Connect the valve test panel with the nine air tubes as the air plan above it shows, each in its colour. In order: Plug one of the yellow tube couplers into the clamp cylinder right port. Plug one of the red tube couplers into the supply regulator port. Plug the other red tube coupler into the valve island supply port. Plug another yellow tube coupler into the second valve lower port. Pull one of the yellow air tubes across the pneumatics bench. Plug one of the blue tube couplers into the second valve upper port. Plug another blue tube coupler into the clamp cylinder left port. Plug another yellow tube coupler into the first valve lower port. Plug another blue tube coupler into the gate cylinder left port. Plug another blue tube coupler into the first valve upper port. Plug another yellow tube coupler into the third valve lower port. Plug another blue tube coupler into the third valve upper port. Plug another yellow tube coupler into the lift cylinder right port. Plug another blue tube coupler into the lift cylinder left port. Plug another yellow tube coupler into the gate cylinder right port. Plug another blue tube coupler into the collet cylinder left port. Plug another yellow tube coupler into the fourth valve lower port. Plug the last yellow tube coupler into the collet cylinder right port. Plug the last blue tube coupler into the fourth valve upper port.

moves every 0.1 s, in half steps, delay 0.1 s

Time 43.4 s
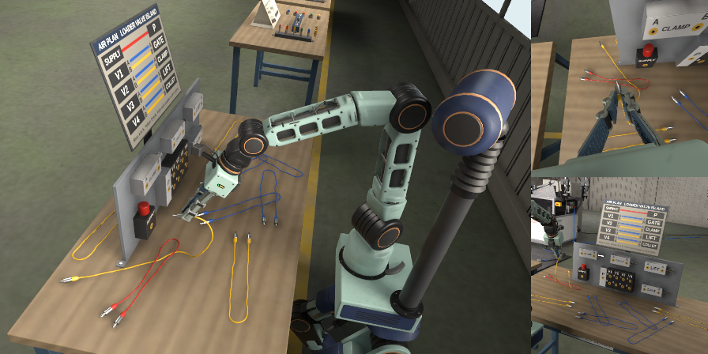C536 R470680453448585499495498600011e592597459

R503452613499516497500
R496466618498516499500
R478492613498514499500
R459512603500514500500
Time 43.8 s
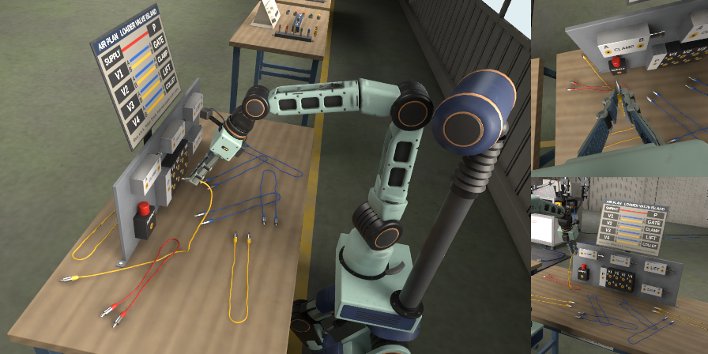C536 R471669477449586504507499600011e593597461

R442530575500512500500
R437536541e417518481
R442534519502504501500
R453526507
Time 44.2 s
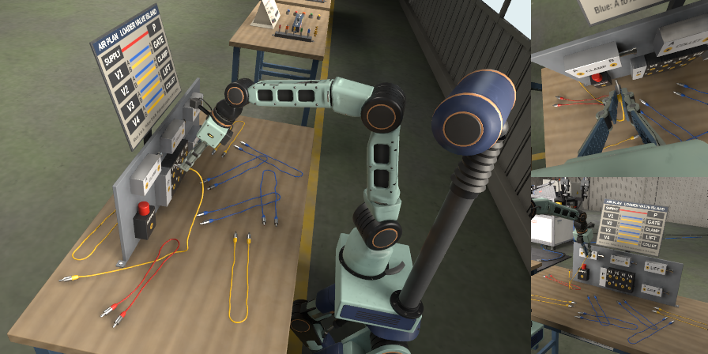C536 R461674494451587507514501599011e577599458

R476514503
hold
hold
hold
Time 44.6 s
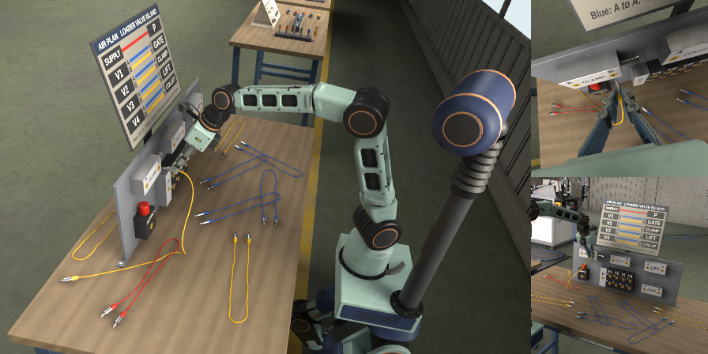C536 R454678495450586508516500599011e569601457

hold
R493500496
R487500495501502498500
R485500499
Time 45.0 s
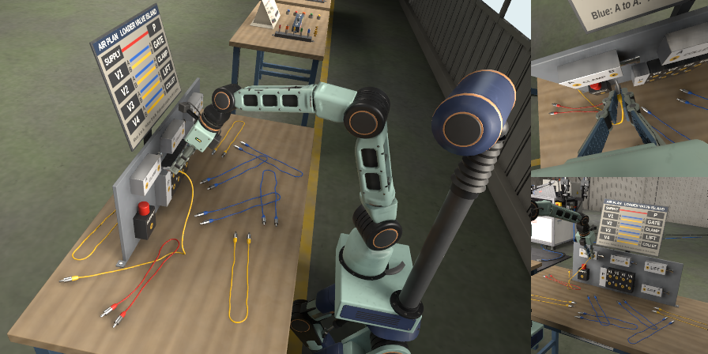C536 R454678495450586508515500599011e569602457

R487500502
R490500502
R490500502
R490500502
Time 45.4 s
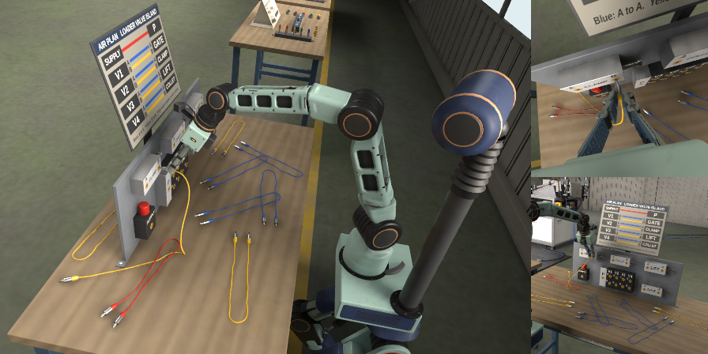C536 R451678495451587509516499599011e566603456

R492500502
hold
hold
hold
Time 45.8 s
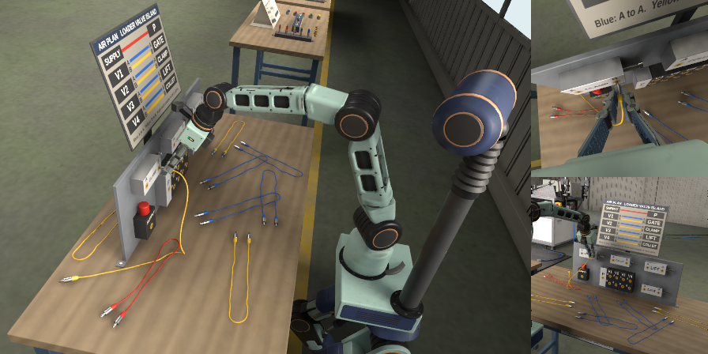C536 R450678495451587509516499599011e565603456

R487498502
R480498503
R476498503
R476498503
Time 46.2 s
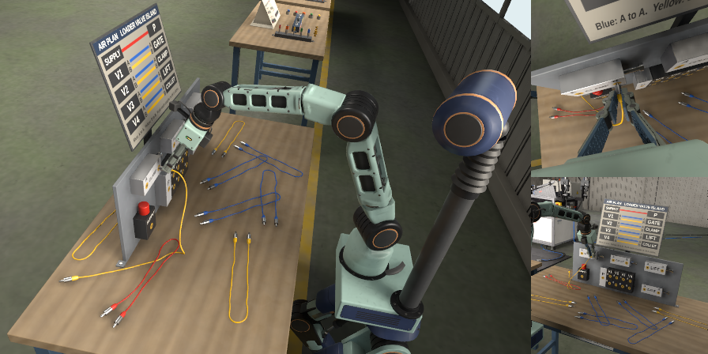C536 R449678495452587508516499599011e563604456

R470498505
R468498505
R469498504501500507500
R474498502
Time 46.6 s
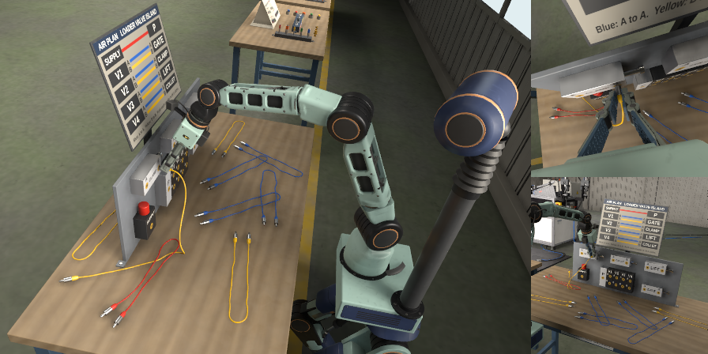C536 R447677495453588508516500599011e560605456

hold
hold
R484500500
R491502500
R496502498
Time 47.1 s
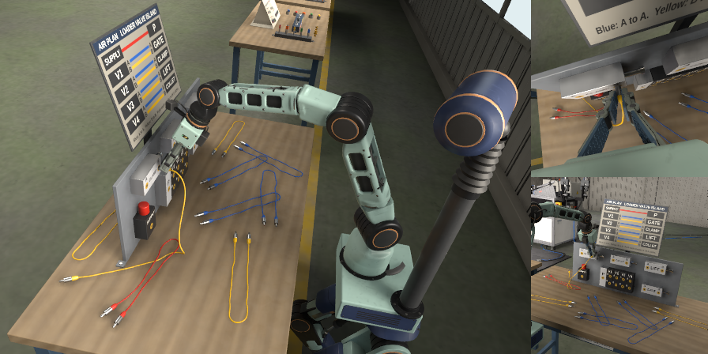C536 R447677495453588508516500599011e560605456

R502502496
hold
hold
R501502498498500499515
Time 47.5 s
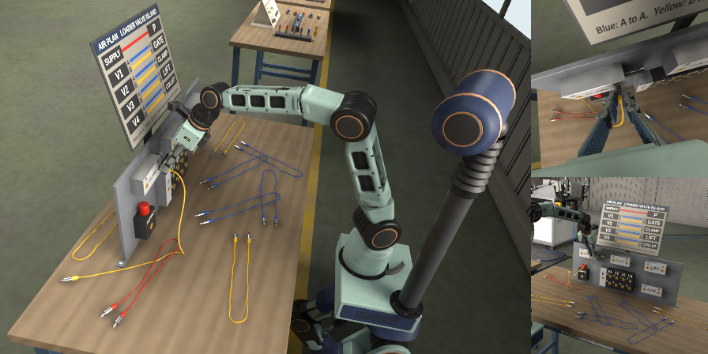C536 R447678495451587509516499599011e562604456

hold
R501500498
hold
R504494500
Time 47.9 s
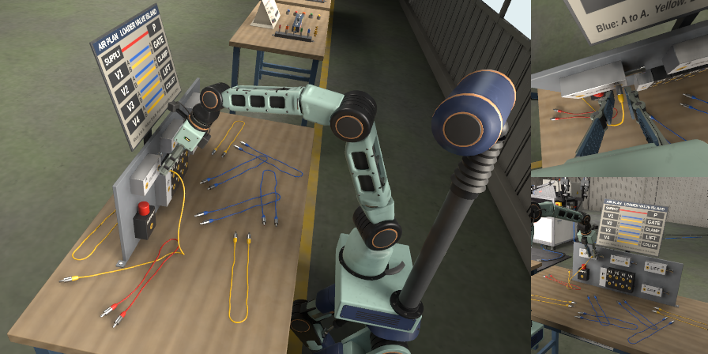C536 R447678495451587508517500599026e562604456

R522476498
R546454491500498500500
R570438476500492500500
R582438457500484500507
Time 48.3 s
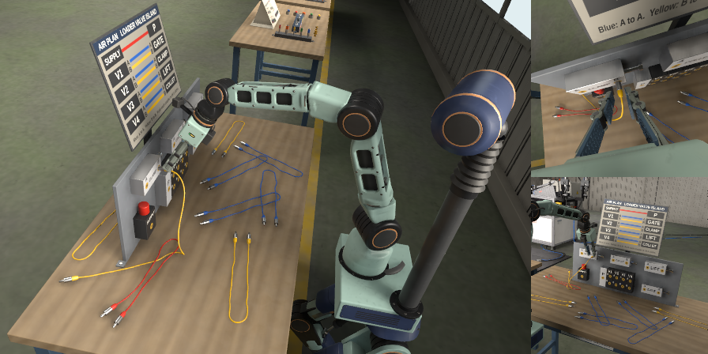C536 R452673494451587508516500599026e568602457

R587456435501476498500
R587474413501466498500
R576498400501464498500
R561518390499464497500
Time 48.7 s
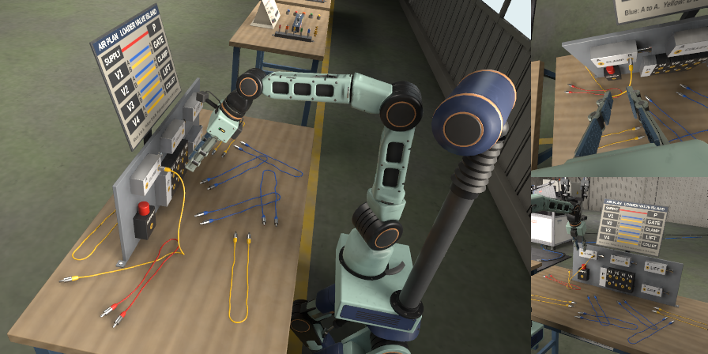C536 R471663481449586500498499600033e592597461

R539540385499462497500
R521556384499462497500
R504568391498462499500
R489576392498462499500
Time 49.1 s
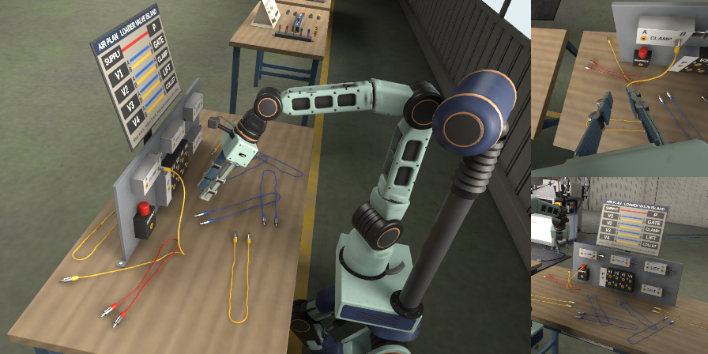C536 R480670457452587487472499596033e601597464

R474576400498464499500
R461578402498462499500
R442572413500462500500
R425564424499464502500
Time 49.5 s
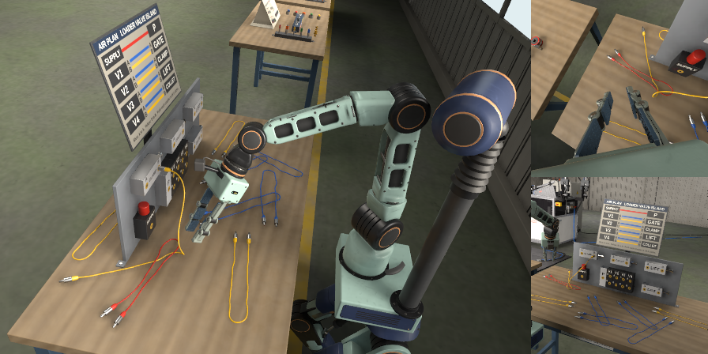C536 R475687434458587474446500584033e588597457

R408558435497464501500
R395552446497462501500e366556453
R390550455499464502500
R393552459499464502500
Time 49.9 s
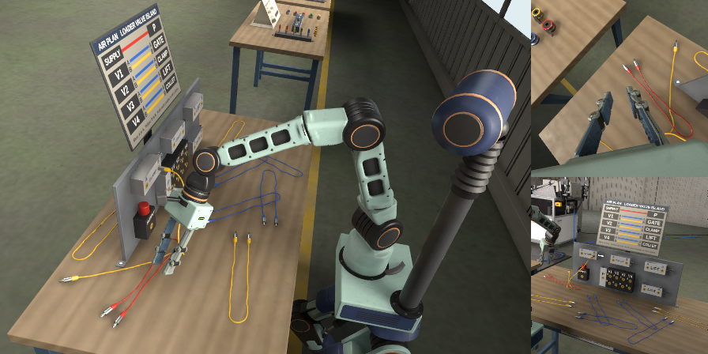C536 R457700420468587463425500566033e561606446

R401566465498464504500
R419578473498468504500
R452580483498478504500
R480570494499488502500
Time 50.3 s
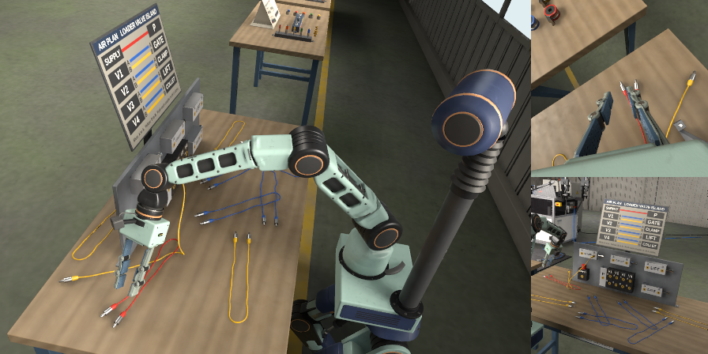C536 R436714412479587456410500544033e535625443

R495540502
R499514502499500502500
hold
R499498502
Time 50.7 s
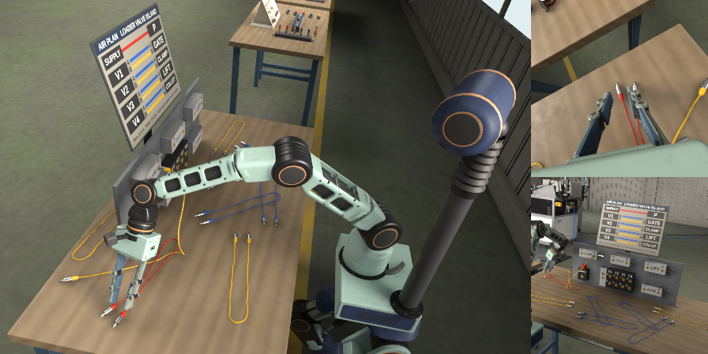C536 R434723411481587454408500539033e530631444

hold
hold
R498522492500494500492
R497542485500488500500
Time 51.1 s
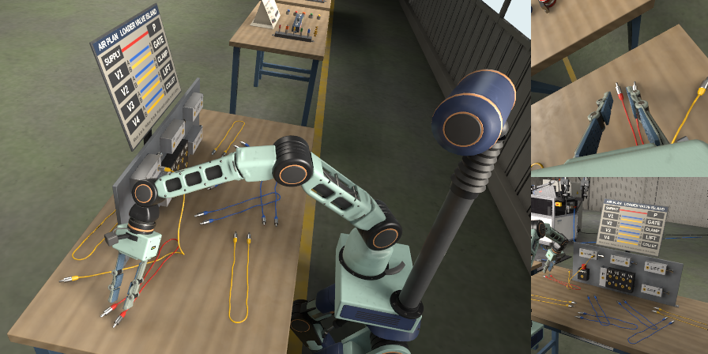C536 R434723411480587454408500539033e530630444

R496548486500490500500
R498536495499494502500
R499528497
R500524500
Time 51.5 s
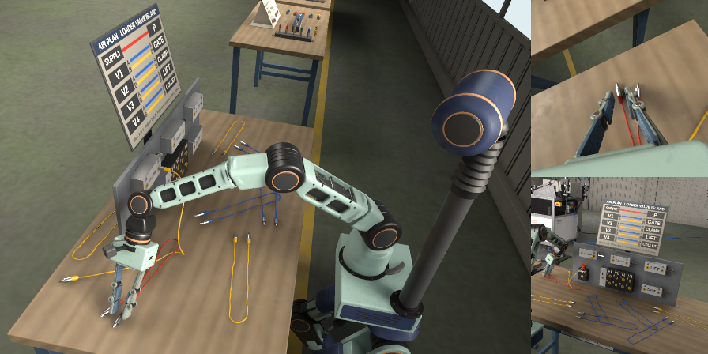C536 R433732409483587453405499533025e526636444

R500512500
R500504500500500500500
hold
R500504500500500500475
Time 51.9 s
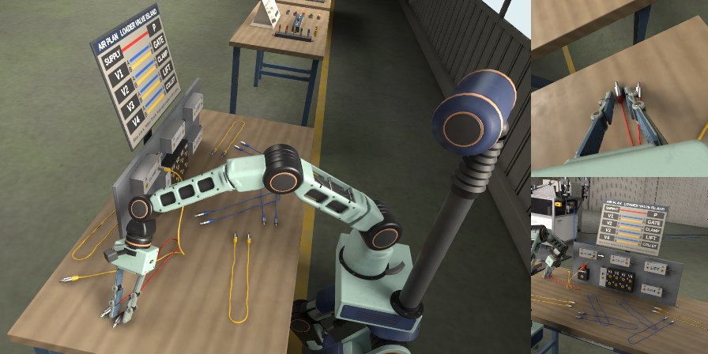C536 R433734408483586452405499532025e525637444

hold
hold
hold
hold
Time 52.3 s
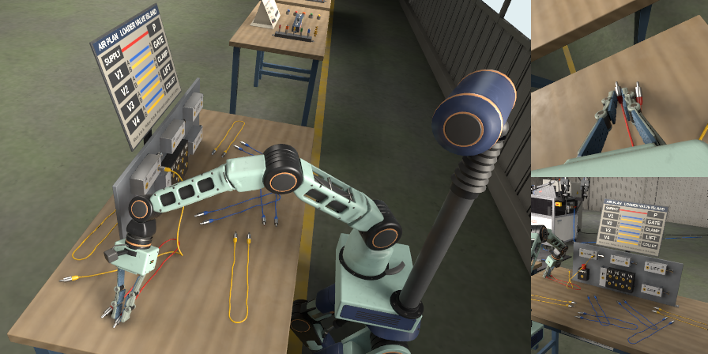C536 R434735408483586452405500532013e525637445

hold
hold
hold
R500470500500502500500e512488490
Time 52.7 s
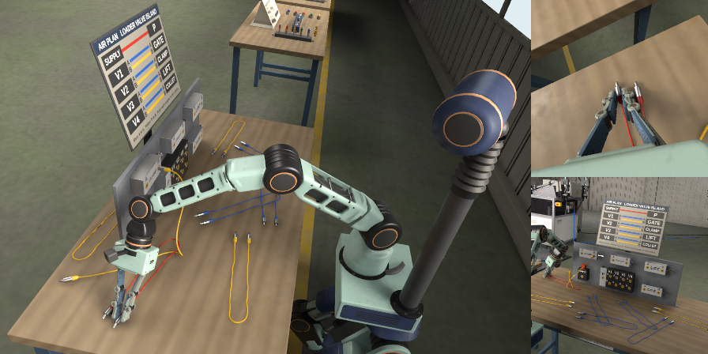C536 R434735408483586452405499532013e525637445

R504438502500508500500
R523414508501522498500
R545412517501536498500
R569420528500544500500
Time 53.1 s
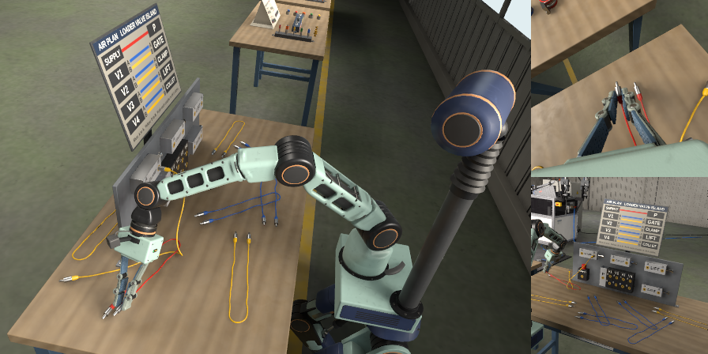C536 R437721410478586455410500544013e531630443

R588432538501548498500
R598444550501550498500
R599452562501552498500
R584466581502550496500
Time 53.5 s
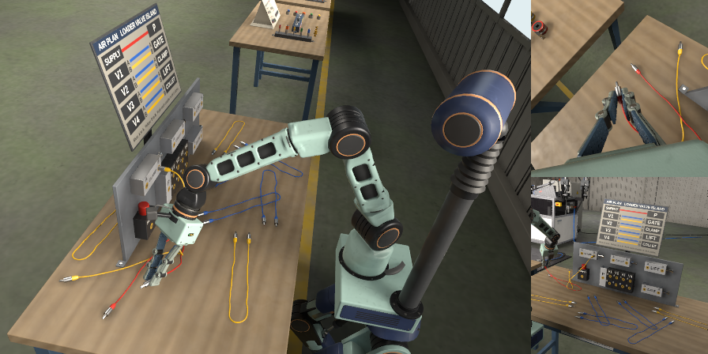C536 R456707419462586466432499573013e557608444

R565478598502550496500
R543490614501550498500
R524500624501550498500
R505516627502552496500
